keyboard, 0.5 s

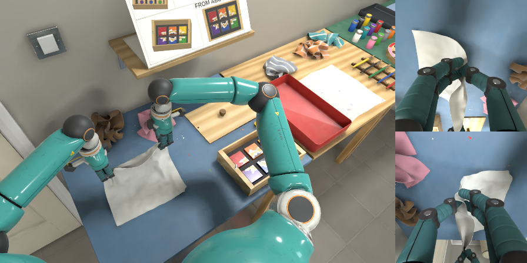R -97 730 537, -6 100 1, 56 4 -82, 0, tips 0 -5 147, 12 4 147, -12 7 147. L -263 740 419, 3 100 5, -56 -3 83, 0, tips 0 4 144, 12 -4 146, -12 -4 146. Base. Camera 862, 3 78 63, 100 -3 0

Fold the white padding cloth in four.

R> a15 f30 w21 k2 l1 L> a15 f31 w23 k1 l1
